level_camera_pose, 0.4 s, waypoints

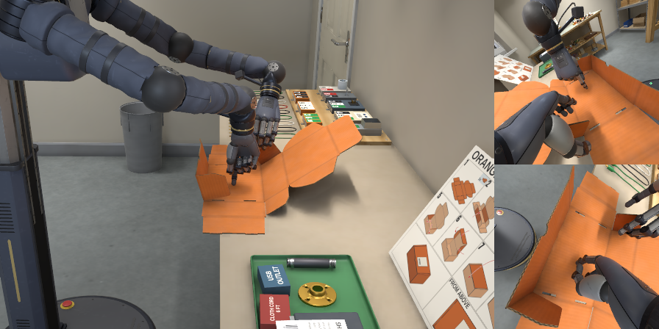R -20 620 1330, -13 85 -50, 21 52 83, 0, tips 32 78 94, 29 110 121, 5 40 64, -10 38 59, -22 38 54. L 40 585 1538, -18 98 -6, 3 7 100, 73, tips 15 -8 124, 21 -103 125, 4 -88 125, -12 -88 122, -28 -83 109. Base. Camera 1505, 1 40 92, 100 -3 0
R495655583487585450521552583000t500500500i500500500m500500500r500500500l500500500 L510646634482598494503507600073t500500500i500500500m500500500r500500500l500500500 B500500500

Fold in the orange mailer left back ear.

R495657582486584447521554581000i501514493r500500499 L510652634482598494503507600064t500494500m500508500r500508500l500507500
